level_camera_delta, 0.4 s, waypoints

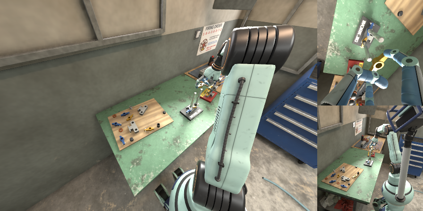R 310 440 596, -13 98 16, -57 -21 80, 64, tips 0 28 102, 41 20 147, -42 20 147. Base. Head -37 47. Camera 709, 0 73 69, 100 0 0

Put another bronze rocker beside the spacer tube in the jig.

R519497506500500499485t500500500i487498498m513498498 B500500500
